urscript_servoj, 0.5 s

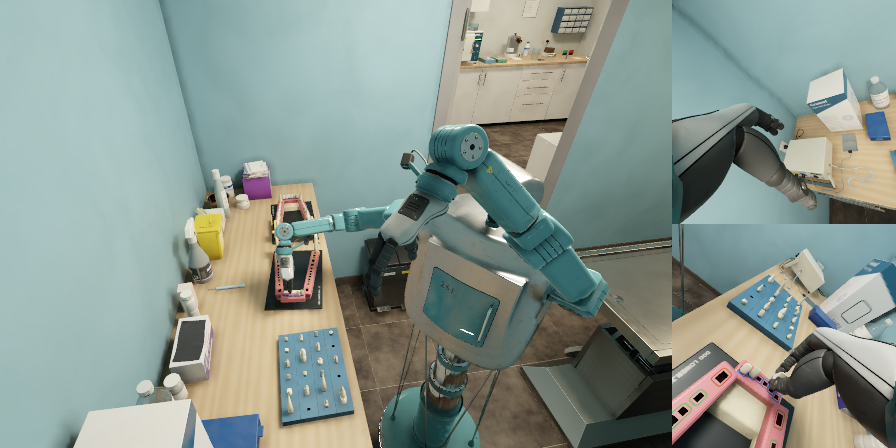R joints -19 55 34 77 93 -82 -77, 290 -571 101, 0 0 -100, 71 71 0, 0, tips 15 36 125, 16 58 126, 6 44 68. L joints 139 -15 -66 19 71 -102 33, 485 -5 693, 8 0 -100, -100 0 -8, 96, tips 15 12 123, 21 -106 124, 4 -106 125. Torso joints 488. Base. Camera 873 234 1108, -59 -56 -58, -69 73 -1
servoj([-0.3349, 0.9669, 0.5912, 1.3459, 1.6184, -1.4227, -1.3409]) # right
rq_move(255) # right
set_thumb([0.015, 0.036, 0.125]) # right
set_index([0.016, 0.058, 0.126]) # right
set_middle([0.006, 0.044, 0.068]) # right
servoj([2.4193, -0.2596, -1.1585, 0.3350, 1.2345, -1.7854, 0.5810]) # left
rq_move(0) # left
set_thumb([0.015, 0.012, 0.123]) # left
set_index([0.021, -0.106, 0.124]) # left
set_middle([0.004, -0.106, 0.125]) # left
set_torso([0.488])
set_base([0.000, 0.000, 0.0000])

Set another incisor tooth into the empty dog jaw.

servoj([-0.3306, 0.9590, 0.5795, 1.3420, 1.6102, -1.4132, -1.3466]) # right
set_thumb([0.016, 0.044, 0.123]) # right
set_index([0.017, 0.051, 0.124]) # right
set_middle([0.006, 0.044, 0.067]) # right
servoj([2.4196, -0.2608, -1.1587, 0.3330, 1.2344, -1.7850, 0.5800]) # left
